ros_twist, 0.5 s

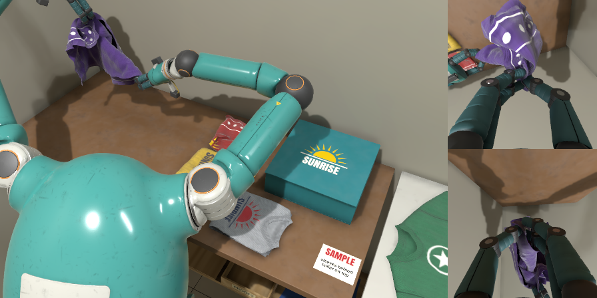R 533 66 200, 39 74 -55, -90 44 -4, 0, tips 0 -5 147, 12 7 148, -12 5 147. L 559 220 383, 34 -19 -92, 64 76 8, 0, tips 0 10 146, 12 -3 147, -12 -3 147. Base. Camera -488 -357 897, 73 12 -68, 16 -99 0

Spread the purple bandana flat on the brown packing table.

right_twist: {linear: {x: -0.034, y: -0.067, z: 0.085}, angular: {x: -0.44, y: -0.10, z: -0.09}}
right_gripper: {position: 0.001}
right_thumb: {thumb_x: 0.000, thumb_y: 0.000, thumb_z: 0.000}
right_index: {index_x: 0.000, index_y: 0.000, index_z: 0.000}
right_middle: {middle_x: 0.000, middle_y: 0.000, middle_z: 0.000}
left_twist: {linear: {x: 0.001, y: 0.048, z: -0.077}, angular: {x: 0.05, y: 0.11, z: -0.17}}
left_gripper: {position: 0.000}
left_thumb: {thumb_x: 0.000, thumb_y: 0.000, thumb_z: 0.000}
left_index: {index_x: 0.000, index_y: 0.000, index_z: 0.000}
left_middle: {middle_x: 0.000, middle_y: 0.000, middle_z: 0.000}
cmd_vel: {linear: {x: 0.000, y: 0.000}, angular: {z: 0.000}}
